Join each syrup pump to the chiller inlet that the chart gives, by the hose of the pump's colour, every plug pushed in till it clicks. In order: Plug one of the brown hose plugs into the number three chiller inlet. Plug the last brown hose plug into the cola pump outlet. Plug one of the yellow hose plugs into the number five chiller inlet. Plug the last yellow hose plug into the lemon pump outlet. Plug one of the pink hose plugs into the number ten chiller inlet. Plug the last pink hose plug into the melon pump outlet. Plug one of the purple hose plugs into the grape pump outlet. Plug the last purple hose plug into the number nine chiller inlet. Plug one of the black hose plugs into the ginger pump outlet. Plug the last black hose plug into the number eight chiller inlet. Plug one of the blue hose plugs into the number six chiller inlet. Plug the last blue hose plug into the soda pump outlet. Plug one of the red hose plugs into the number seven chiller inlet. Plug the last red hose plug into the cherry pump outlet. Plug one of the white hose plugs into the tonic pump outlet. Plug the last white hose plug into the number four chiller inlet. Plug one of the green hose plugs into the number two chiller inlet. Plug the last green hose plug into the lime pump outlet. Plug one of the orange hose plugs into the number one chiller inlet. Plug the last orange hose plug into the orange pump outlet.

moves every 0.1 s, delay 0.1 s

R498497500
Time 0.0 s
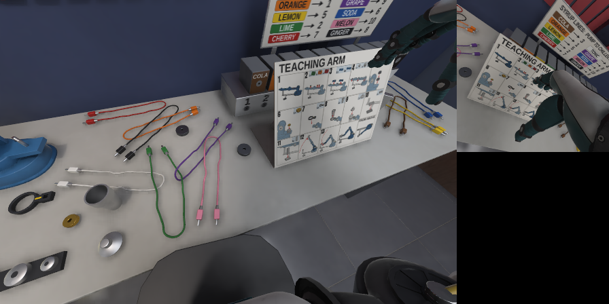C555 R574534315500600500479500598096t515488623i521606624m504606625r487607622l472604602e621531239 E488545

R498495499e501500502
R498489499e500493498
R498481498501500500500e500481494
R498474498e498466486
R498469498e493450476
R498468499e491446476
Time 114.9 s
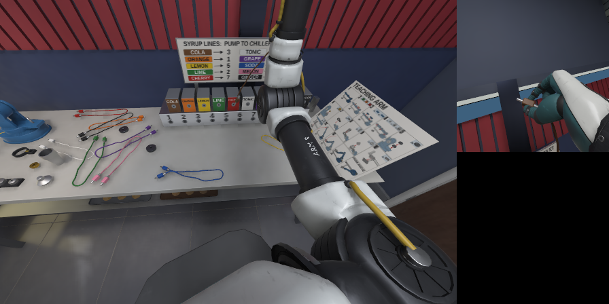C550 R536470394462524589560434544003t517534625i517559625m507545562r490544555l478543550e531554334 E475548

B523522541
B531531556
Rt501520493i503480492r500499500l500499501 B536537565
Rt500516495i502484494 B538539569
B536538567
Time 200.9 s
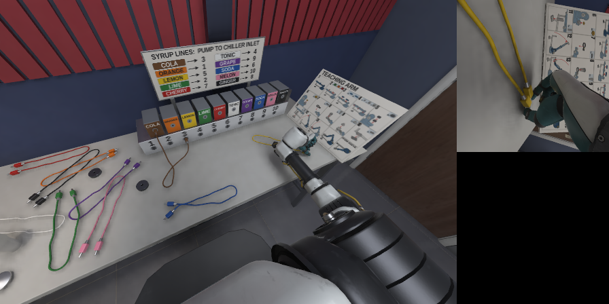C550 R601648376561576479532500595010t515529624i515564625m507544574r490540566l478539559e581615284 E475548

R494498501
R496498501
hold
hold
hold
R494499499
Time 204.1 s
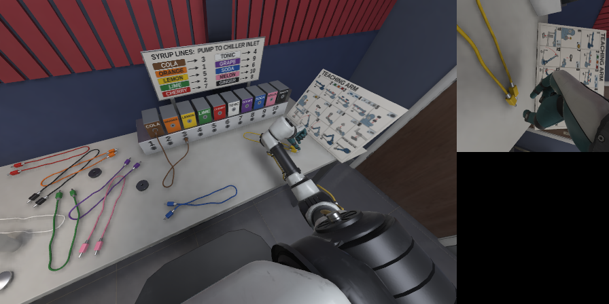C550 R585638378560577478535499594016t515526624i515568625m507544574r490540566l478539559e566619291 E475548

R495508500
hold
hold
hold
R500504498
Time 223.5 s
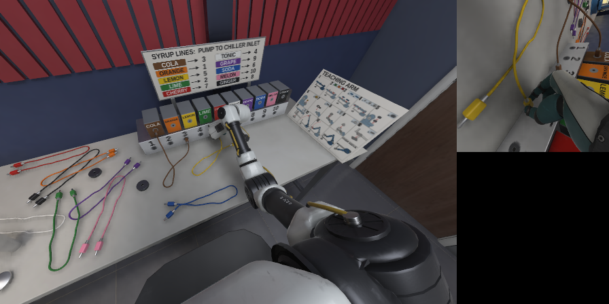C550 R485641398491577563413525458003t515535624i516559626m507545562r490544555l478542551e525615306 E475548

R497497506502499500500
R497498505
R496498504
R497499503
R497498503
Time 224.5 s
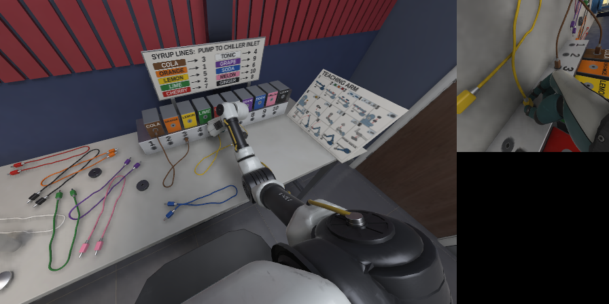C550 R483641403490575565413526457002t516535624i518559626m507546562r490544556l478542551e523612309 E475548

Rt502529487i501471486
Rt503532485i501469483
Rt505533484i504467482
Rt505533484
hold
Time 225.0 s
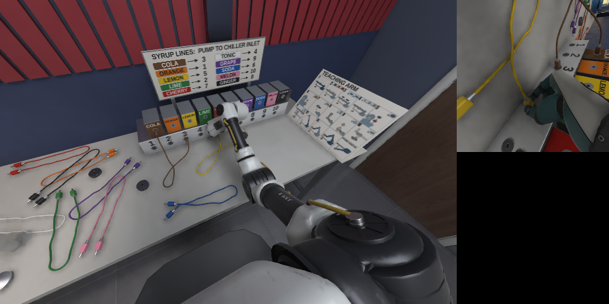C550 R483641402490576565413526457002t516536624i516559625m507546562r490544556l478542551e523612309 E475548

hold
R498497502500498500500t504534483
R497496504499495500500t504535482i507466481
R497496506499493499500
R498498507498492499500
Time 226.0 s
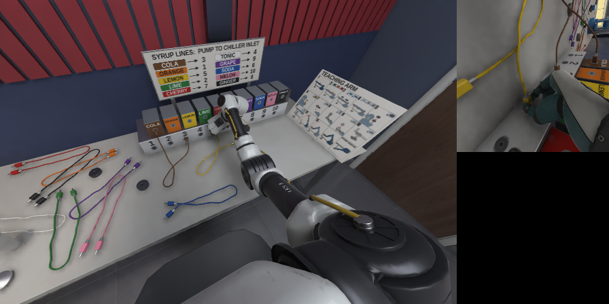C550 R482640405481579558423524441000t521538623i516560626m507546562r490544556l478542551e522604317 E475548

R497499507501499500500t499533483
hold
hold
R498498509501499500500
R500498511500497500500
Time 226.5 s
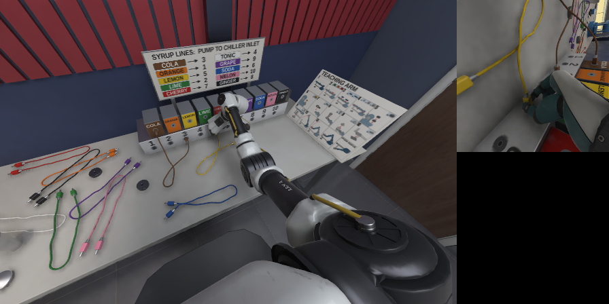C550 R482640405480579558424524440000t522538623i516560626m507546562r490544556l478542551e521602318 E475548

R500498512500495500500
R499499512500495500500
R498499512500496500500
R498499512501496499500t496527485i508460479
R497499511501496499500
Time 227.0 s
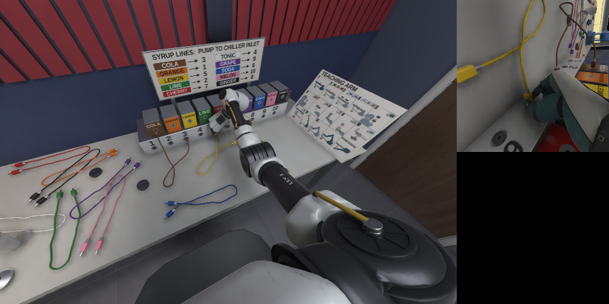C550 R482640408475581553430523433000t525545621i515565626m507546562r490544556l478542551e520595323 E475548

R497499510501497500500
hold
Rt494522488
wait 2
R498499507
R499499507
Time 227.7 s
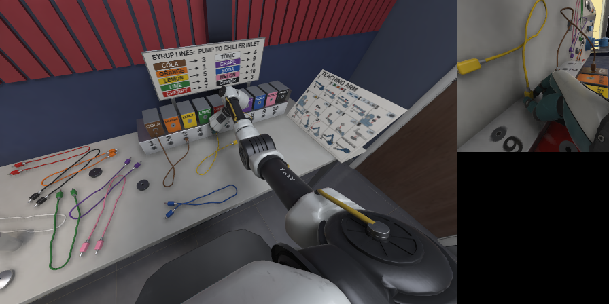C550 R482640408473581552433523429000t526548619i515567626m507546562r490544556l478542551e519589326 E475548

R500499508
R501499509
R500500509
R499501509
R497501508
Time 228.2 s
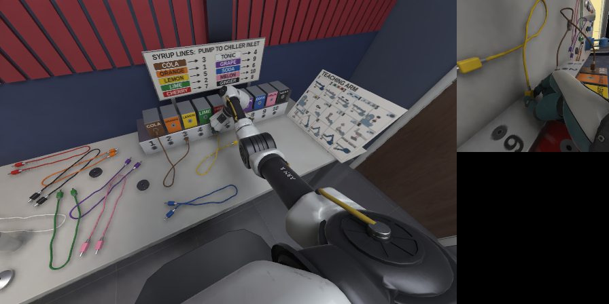C550 R483640409473581551433523429000t526550619i514568627m507546562r490544556l478542551e520589326 E475548

R496500508
R495499507
R495498507
R496498507
R497498508
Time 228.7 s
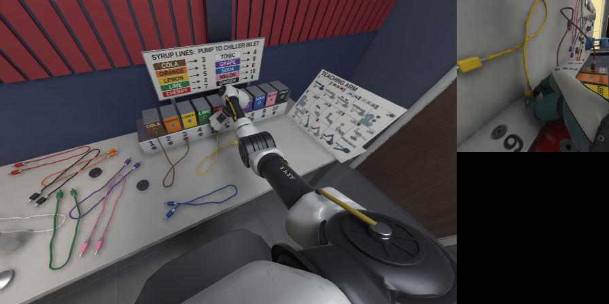C550 R483640409473581551434523429000t527550618i514569627m507546562r490544556l478542551e519588326 E475548

hold
hold
R499499502
R501499497
R501499497
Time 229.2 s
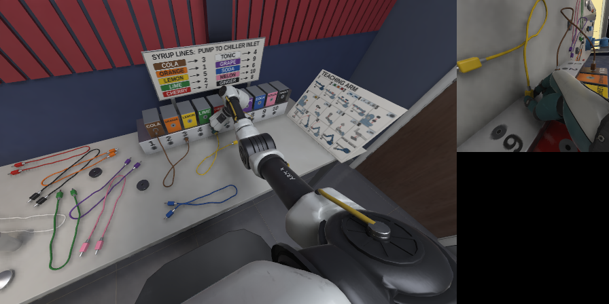C550 R483640408473581552433523429000t526550619i514568627m507546562r490544556l478542551e519589326 E475548

hold
hold
hold
R500498498500500500500
hold
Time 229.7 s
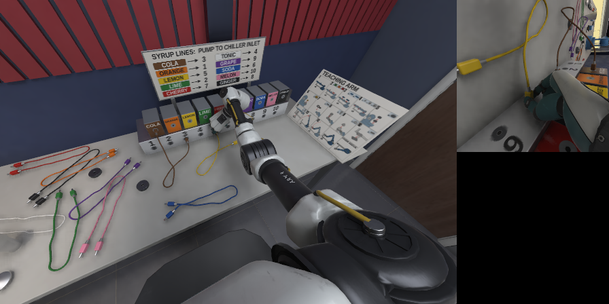C550 R483640407473581553433524430000t526549619i514568627m507546562r490544556l478542551e521593323 E475548

hold
Rt496522487
Rt497513493i505472491
Rt500502499i501495499
Rt500499500i500502500
Rt499497500i499504499
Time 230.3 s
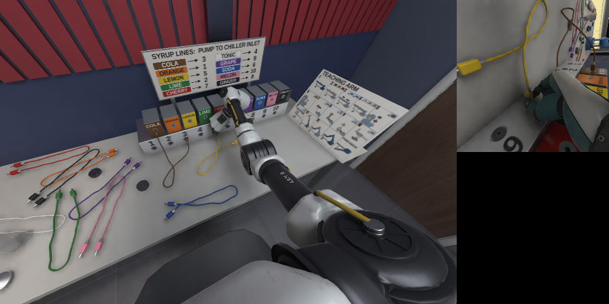C550 R483640407473581553433523430000t526547620i515568627m507546562r490544556l478542551e521594323 E475548

Rt499497500
hold
R499498497501502500500
R500499493502507500500
R501501490502510501500t495492503i500496500m500499505r500498503l500498504
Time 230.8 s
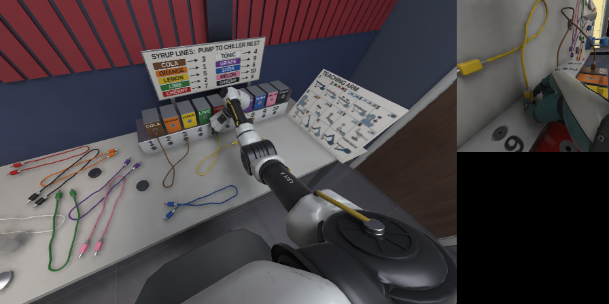C550 R484640407473581553433524430000t526544620i514572626m507546562r490544556l478542551e521594322 E475548

R501501488503511501500t493489504i501494500m500499506r500499503l500499503
R501500488503511501500t493490503m499500506r500498506l501498505
R500500487503512501500t495494501i500496499m499500502r500499504l500500503
R500500488503512502500m500500502r500500503l500500503
R500500488503511502500i500498500m500500502r500500502l500500502
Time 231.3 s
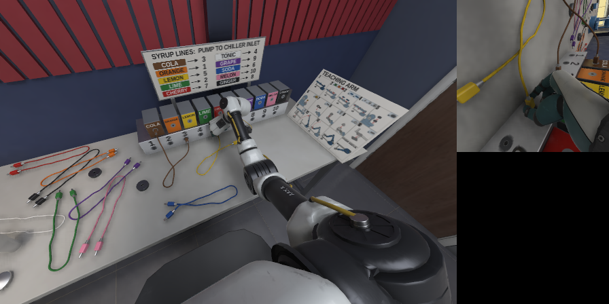C550 R485641402483578561420525446008t518533623i515567626m506545569r490541562l478540556e525609312 E475548

R501500490503510501500t499499501m500500502l501499502
Rt499498501i500499500m500500502r500500502l501499502
Rm500500502r500500502
Rt499499500m500500502r500499501
Rm500500502r500499501
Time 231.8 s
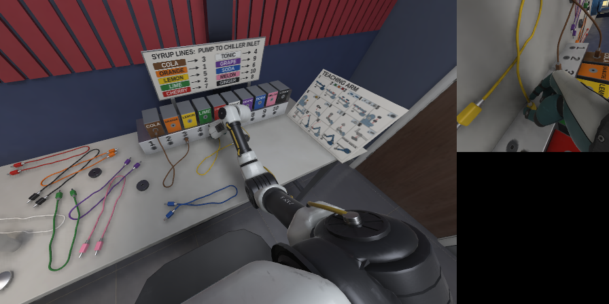C550 R485641399490575565413526457010t516530624i515565626m506544572r490541565l479539559e526615306 E475548

hold
hold
Rt500505500i501494500m500499501
hold
Ri501494500
Rt500504500i501494500
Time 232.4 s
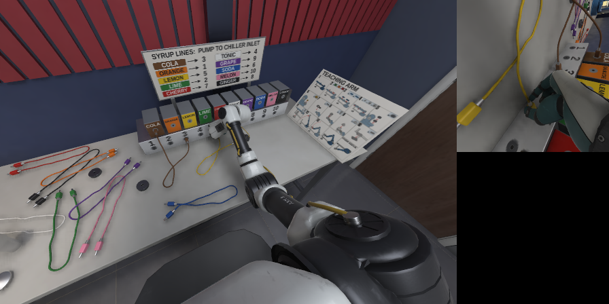C550 R485641399490575565413526457003t515534624i516560626m507543574r490540566l479539559e526615306 E475548

Rt500504500i500499500
Rt500504500
Rt500502499i501495498
Rt500508497i502487496m500500498r500500498l500500499
Rt500510496i502485495m500500497r500500497l501500497
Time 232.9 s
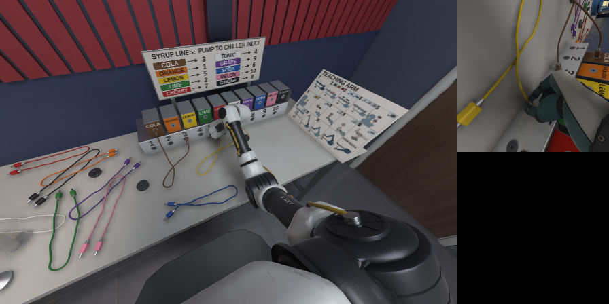C550 R485641399490575565413526457000t516537624i516558626m507543574r490540566l479539559e526615306 E475548

Rm500500497
Rm500500497r500500497l501500497
Rm500500497r500500497
Rm500500497l500500498
Rm500500497r499500497l500500498
hold
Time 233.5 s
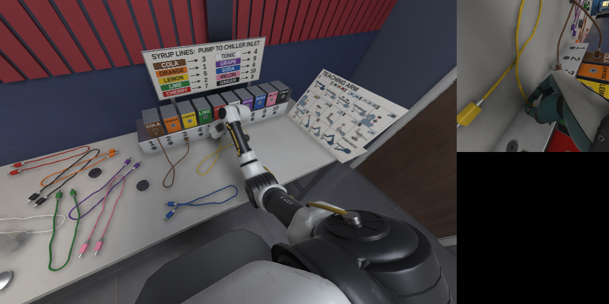C550 R485641399490575565413526457000t515537624i516555625m507543568r491540560l479539554e526615306 E475548

Rm500500497r500501497l500501498
hold
Rm500500497
R499498500m500501498r499501499l500501499
hold
Rt501511496m500501499r500501499l500501499
Rt501514495i503485494r500502499
Rt501517494i503482493
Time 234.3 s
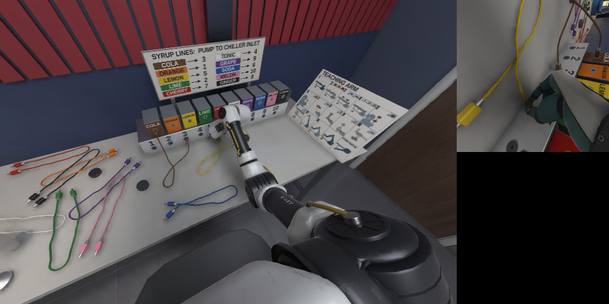C550 R485641399490575565413526457000t516537624i517555625m507545563r490543556l478541551e525615306 E475548

Rt502520492i504479491
R499498501500499500500t502523491i505477489
R498497502499497500500t502524490i505476488
R498496504499496500500i505476488
R497496505499495500500
R497496507500495500500
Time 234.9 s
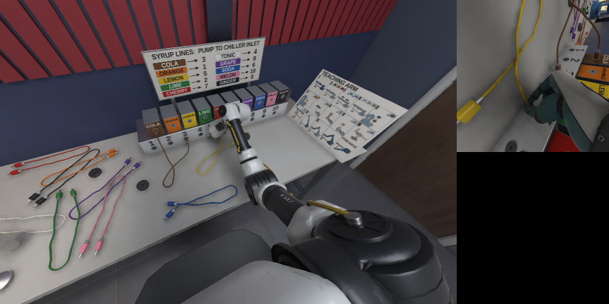C550 R485641400488577563415525453000t517537624i516554625m507545563r490543556l478541551e525614308 E475548

R497497508500495500500
R497497509500496500500
R497497510500496500500
hold
hold
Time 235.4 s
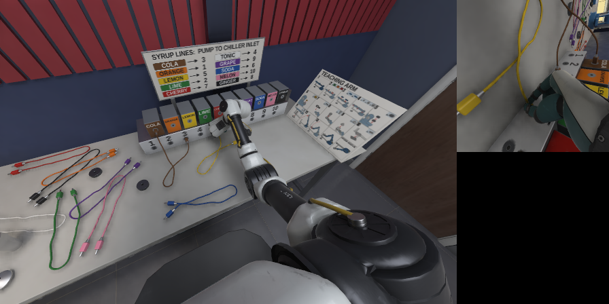C550 R485641401484578560419525446000t518538624i516554625m507545563r490543556l478541551e525610312 E475548

R494498509
R492499509502499500500
R491498510501498500500
R493498510501498501500
R494497510501498501500
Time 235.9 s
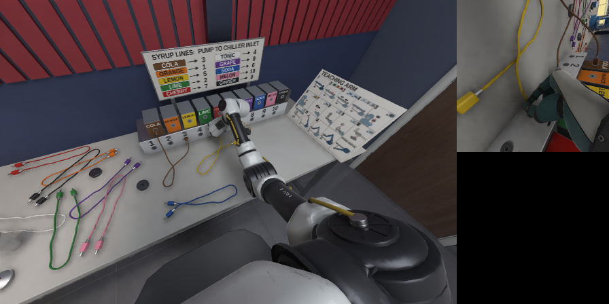C550 R483641402483578560421525445000t520539624i516553625m507545563r490543556l478541551e523609313 E475548

R496498508501498500500
R496498509501498500500
R496499509
R496499509501499501500
hold
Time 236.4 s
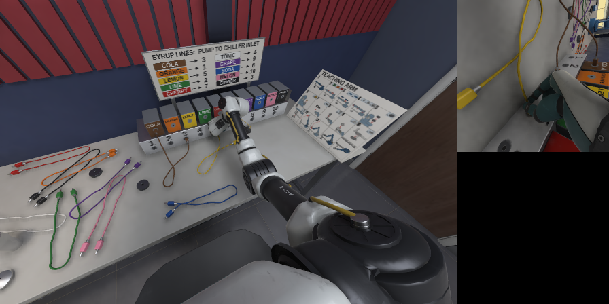C550 R483640402482579559422525443000t521539624i516553625m507545563r490543556l478541551e523607315 E475548

hold
R497500505503504501500
R499501501504509502500t497514494i503485493m500500502r500499502l500499501
R500502498504512502500t495498499i500502499m500500504r500499504l501498506
R502502495503511501500t495487501i498513500m500497508r500497507l501498505
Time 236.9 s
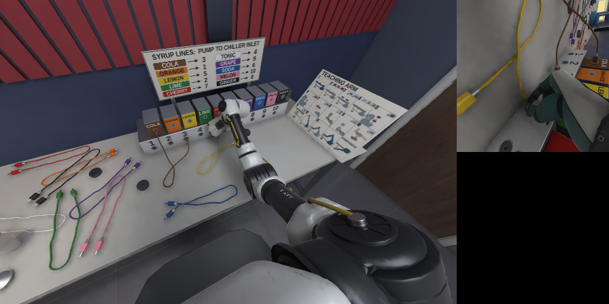C550 R483641402484578561419525447000t520539624i517554625m507545563r490543556l478541551e524610312 E475548

R502501495502507501500t496486501i498514500m499499508r500498507l500499503
R501499496t497487501i498512500l500500502
R500492494501501500500t499495500i499504500m500500502
R500486489t500499500m500500502r500500502l501500502
R500478483i500499500
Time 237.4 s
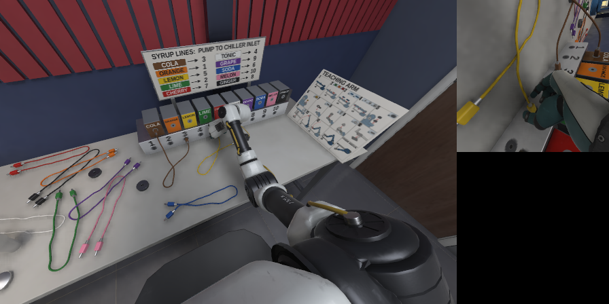C550 R485640399490575565413526457017t515524624i515569625m506543573r490540565l478539557e525615306 E475548

R503473481500502500500t500501500l500500502
R513472484499513502500
R526475489497525503500l500500501
R541482496497533503500
R553488500497536501500
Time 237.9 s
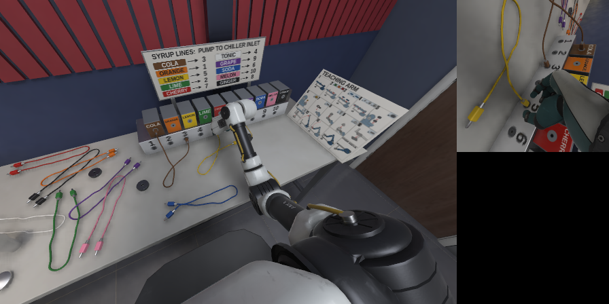C550 R492628392503577564405522477016t515525624i515569625m506543574r490540566l478539559e529619302 E475548

R561494502498537500500
R561495502499536500500
R554496501500531500500
R544496500501525500500
R526497499501515499500
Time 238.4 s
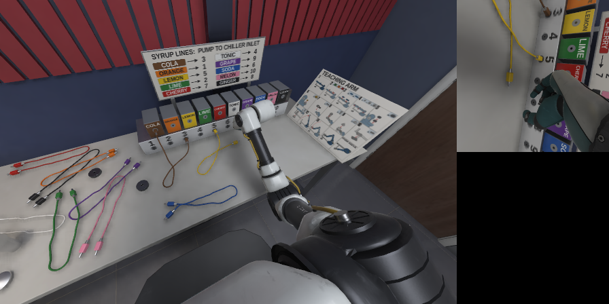C550 R522626393536579550408521533016t515525624i515569625m506543574r490540566l479539560e544621298 E475548

R509497499501506499500
hold
R499498499
hold
B501504504
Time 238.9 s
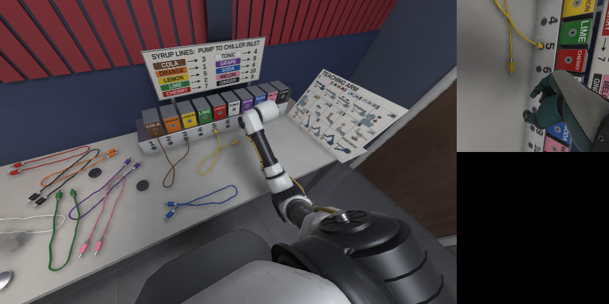C550 R527626393541578547412521542016t515525624i515569625m506543574r490540566l479539560e548621297 E475548

B501516514
B502532528
B502546539
B502552545
B502552545
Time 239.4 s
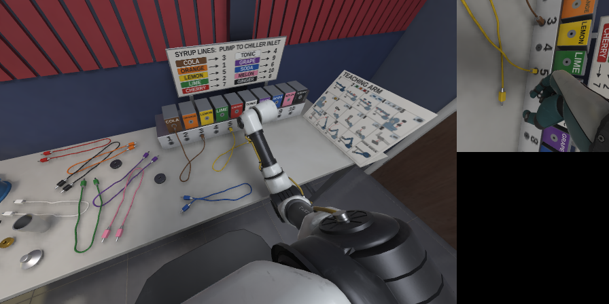C550 R525626392541578547412521542016t515525624i515569625m506543574r490540566l479539560e549622297 E475548

B502543537
B501528524
B500511510
hold
hold
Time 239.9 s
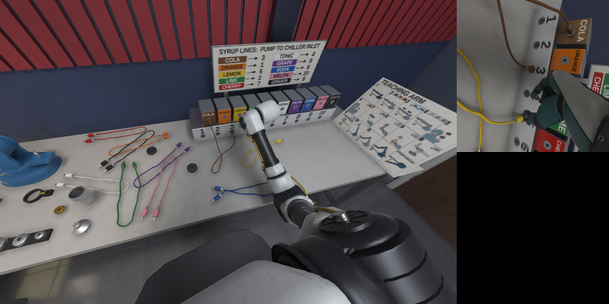C550 R529625393542577547412522542016t515525624i515569625m506543574r490540566l479539560e551621298 E475548

hold
hold
hold
hold
hold
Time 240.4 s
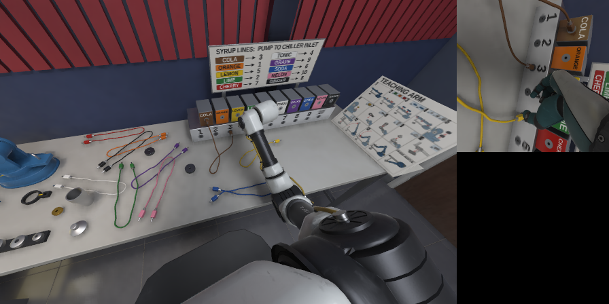C550 R527626393541578547412522542016t515525624i515569625m506543574r490540566l479539560e548621297 E475548

hold
hold
R509498500501507500500
R521498502503515501500
R536499504505524502500
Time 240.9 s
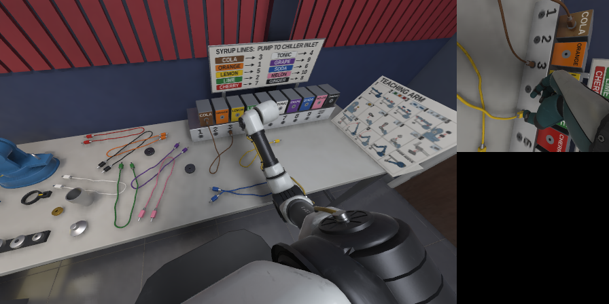C550 R528626393543578546413521544016t515525624i515569625m506543574r490540566l479539560e548621297 E475548

R545500505508530502500
R552501505510533502500
R553504503511532502500
R549516501510529502500
R541529499508524503500
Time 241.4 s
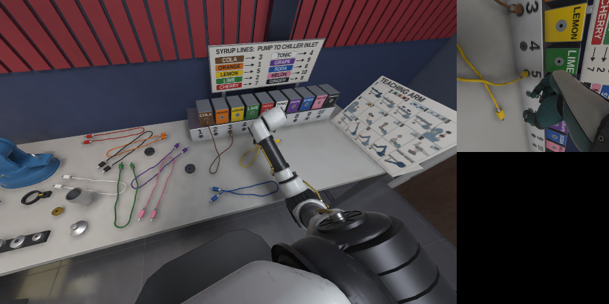C550 R554628395560575529448508585016t515525624i515569625m506543574r490540566l479539560e558621294 E475548

R527531498505517504500
R514524498503510504500
R504512498
R500505498500501501500
R499499499
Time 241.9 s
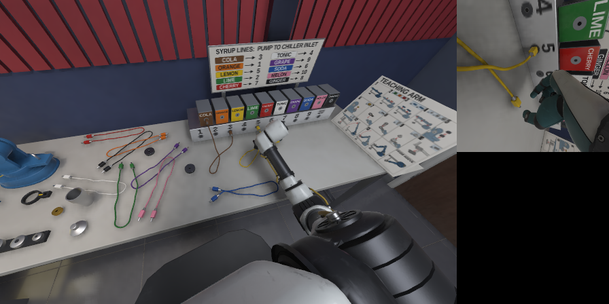C550 R564640394561576521468500595016t515525624i515569625m506543574r490540566l479539560e563622288 E475548

hold
hold
R500505500501501500500
R500512500
R499516499
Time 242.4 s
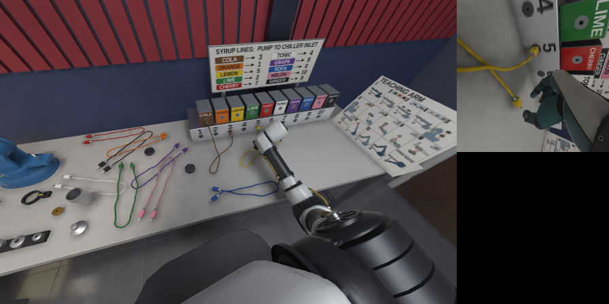C550 R564640395561577521468500595016t515525624i515569625m506543574r490540566l479539560e563622288 E475548

R499514499
R500510499
R500507499
hold
hold
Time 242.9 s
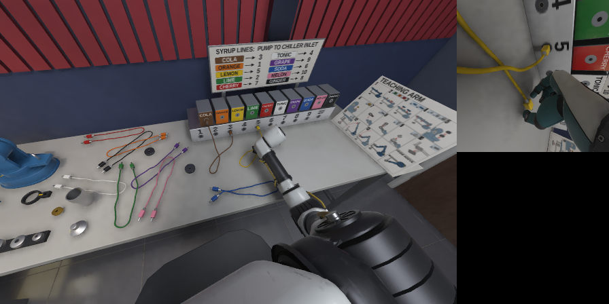C550 R564648395561577521469499595016t515525624i515569625m506543574r490540566l479539560e562624287 E475548

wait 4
R500498498
hold
hold
hold
Rt500504500i500496500
hold
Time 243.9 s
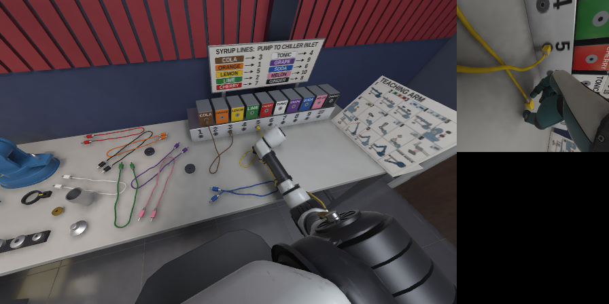C550 R564648395561577521469500595016t515525624i515569625m506543574r490540566l479539560e562624286 E475548

Rt500504500i500496500
Rt500504500i500496500
Ri500496500
Rt500503500i500496500
Rt500504500i500496500
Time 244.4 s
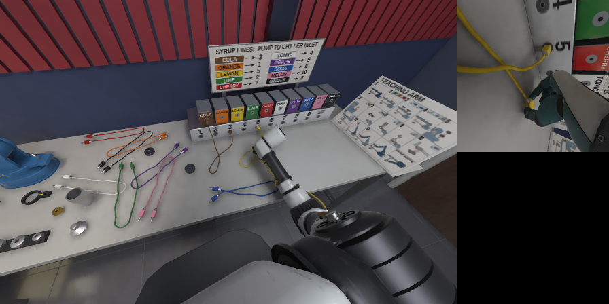C550 R564648395561577521469499595007t515532624i515562625m506543574r490540566l479539560e562624286 E475548

Ri501496500
Rt500500499i500499500
Rt501512496i502488496m500500498r500500498l500500499
Rt503525490i504476489m500500497r500500497l501500497
Rt504533485i506469483m500500497r500500497
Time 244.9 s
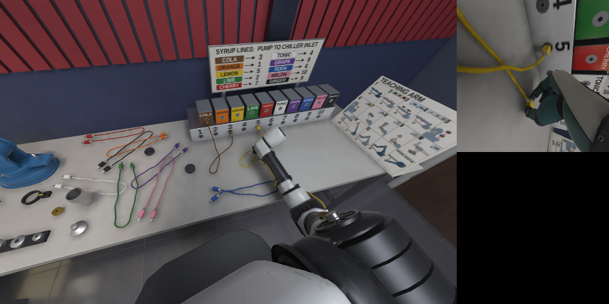C550 R564648395561577521469499595002t515534624i516559625m506543573r490540565l478539559e562624286 E475548

R499498499t504531485m500500497r500500497l501501497
Rt505531485i503469483m500500497r500500497
Rt507531485i505470484m500500497r500500497l500500498
Rt508531485m500500497r500500497l500500498
hold
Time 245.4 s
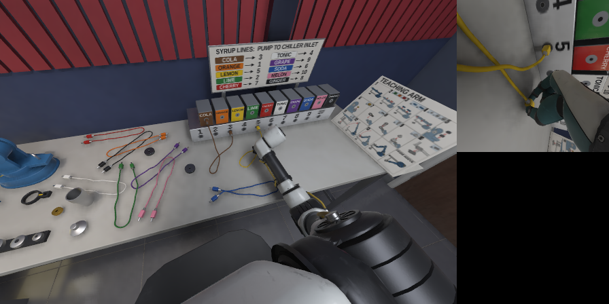C550 R564648395561577521469500595001t513535623i516558625m506544568r490540561l479540555e562624286 E475548

Rm500500497r500501497l500501498
R499497499
R499488499499499499500m500500497l500501498
R499477500498497499500m500501498r500501499
R495467506494489498500
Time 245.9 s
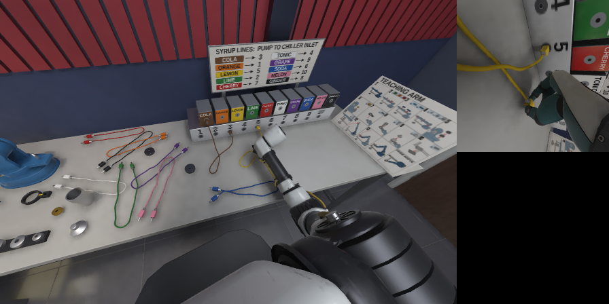C550 R564645395561576520468501595001t515535624i516558625m506544564r490541557l478541552e562624287 E475548

R490463511489479498500
R485457515489472496500m500501499r499501499l500501500
R483453516493469495500
R481450514498470494500
R479448511501471494500
